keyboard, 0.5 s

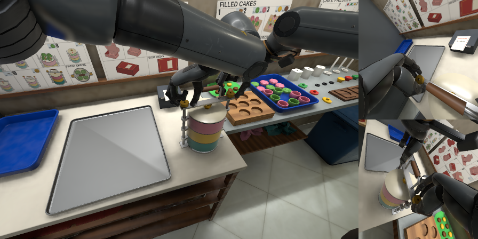R 173 288 436, 0 100 0, -90 0 43, 29, tips 17 24 123, 26 70 124, 6 70 124, -13 40 67. L 18 287 386, 0 100 -2, 96 0 -27, 30, tips 17 -24 123, 26 -70 124, 6 -70 125, -13 -41 67. Base. Head -7 43. Camera 512, 0 69 73, 100 0 0

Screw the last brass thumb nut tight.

R> x6 thumb 0 1 0 index 0 -5 1 middle 0 -5 0 L> x23 thumb 0 -10 -1 index 0 6 0 middle 0 8 -2 ring 0 0 -1
